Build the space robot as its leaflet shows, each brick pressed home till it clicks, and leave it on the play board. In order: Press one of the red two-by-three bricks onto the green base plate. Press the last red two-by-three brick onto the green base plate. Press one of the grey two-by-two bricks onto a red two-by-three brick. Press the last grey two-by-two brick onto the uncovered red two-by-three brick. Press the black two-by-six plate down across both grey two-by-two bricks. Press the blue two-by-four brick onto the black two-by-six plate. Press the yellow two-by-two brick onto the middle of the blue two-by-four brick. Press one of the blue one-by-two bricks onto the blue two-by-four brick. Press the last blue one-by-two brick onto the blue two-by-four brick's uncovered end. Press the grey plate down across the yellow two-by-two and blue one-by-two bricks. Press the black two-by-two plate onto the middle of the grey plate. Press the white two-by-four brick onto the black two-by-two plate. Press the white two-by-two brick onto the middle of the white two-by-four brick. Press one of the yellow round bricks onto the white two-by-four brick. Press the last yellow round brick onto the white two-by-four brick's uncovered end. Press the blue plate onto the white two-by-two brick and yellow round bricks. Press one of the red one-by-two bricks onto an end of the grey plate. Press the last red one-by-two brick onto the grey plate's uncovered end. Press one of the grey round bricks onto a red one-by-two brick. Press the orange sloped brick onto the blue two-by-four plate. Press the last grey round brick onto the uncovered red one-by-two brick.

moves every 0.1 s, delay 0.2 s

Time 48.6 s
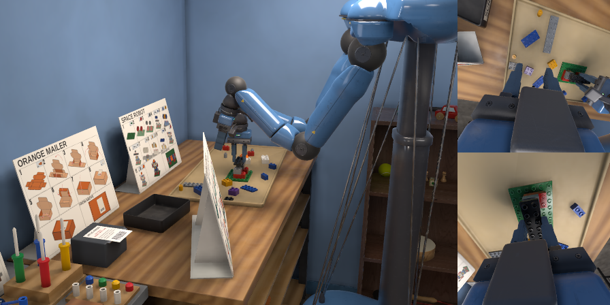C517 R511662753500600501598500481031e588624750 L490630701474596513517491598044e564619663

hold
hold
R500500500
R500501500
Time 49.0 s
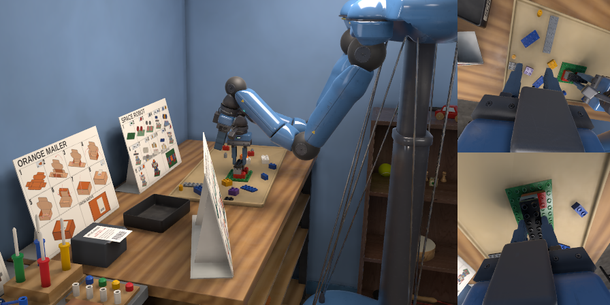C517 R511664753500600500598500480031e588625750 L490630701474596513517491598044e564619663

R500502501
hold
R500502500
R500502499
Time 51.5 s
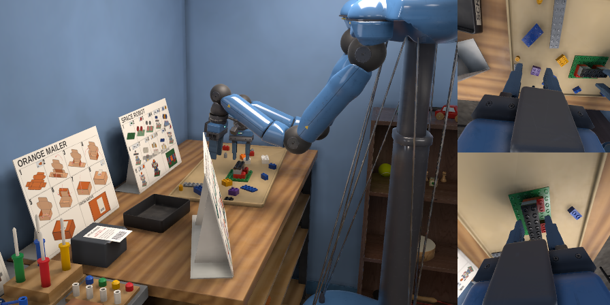C517 R513659758498600500598502480043e590625751 L485642701494600503538499593044e555613666

R527492554502500504500 L480539503501524501500
R527492554503500503500 L484529502501518501500
R526492554504500502500 L488519502501512501500
R526493554504500502500 L493510501500506501500
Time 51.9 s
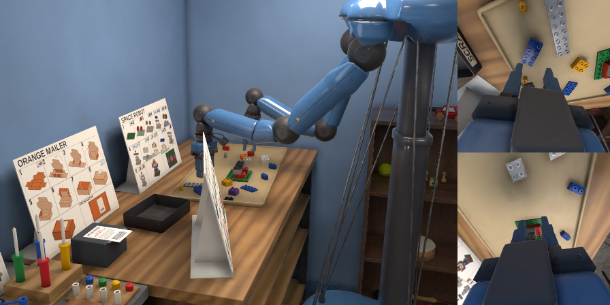C517 R523656779492600502598509480030e599628756 L476661703501600500570499572044e547606669

R527493554504500501500 L497504501500502501500
R527492554504501500500
R527492554503501500500 L501499500
R525493550503500500500
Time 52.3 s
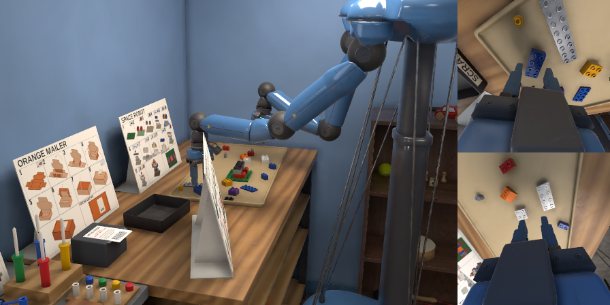C517 R535652802488599507597513480030e603628760 L473667704501600500578499563044e544603670

R522494544503500499500
R517495534
R511496522502500499500
R506498512
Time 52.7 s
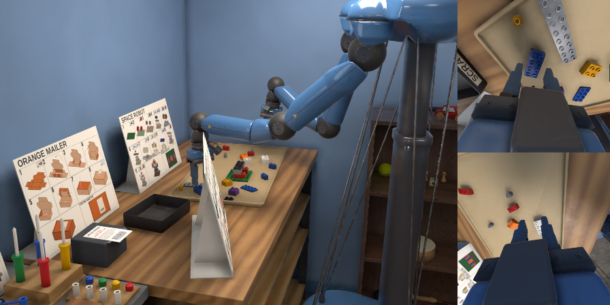C517 R547649824488599511597514480030e603627767 L473666704501600500577500563044e545603670

hold
hold
hold
hold
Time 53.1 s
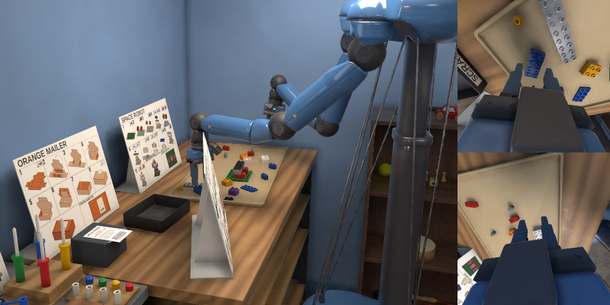C517 R550648830489599512597513481030e603626769 L473666704501600500577500563044e545603670

L501509500500505501500
L502518500500510501500
L502520500500508500500
L500516500
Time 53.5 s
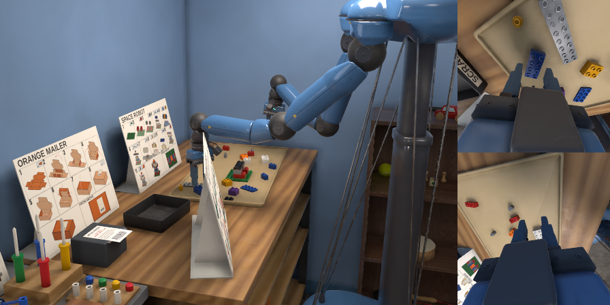C517 R550648830489599512597513481030e603626769 L473669704500600500581500559044e545604670

L500510500
hold
hold
L500499500500500500460
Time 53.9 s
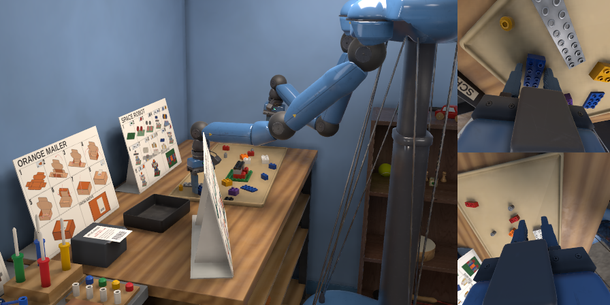C517 R550648830489599512597513481030e603626769 L473675704500600500583500555044e545603670

L500499500500500500460
L500499500500500500460
R500500500
L501500499500500500460
hold
